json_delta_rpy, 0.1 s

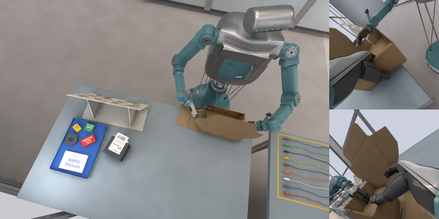R 472 -113 944, 1 100 -7, 100 0 10, 76, tips 20 3 125, 21 93 126, 6 94 125. L 481 125 877, 1 -1 -100, 1 100 -1, 20, tips 15 -46 123, 21 -80 125, 4 -81 125. Base. Camera 978 -316 2056, -39 -7 -92, -24 97 3

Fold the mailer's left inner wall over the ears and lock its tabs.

{"right": {"grip": 0.80}, "left": {"grip": 0.05}}
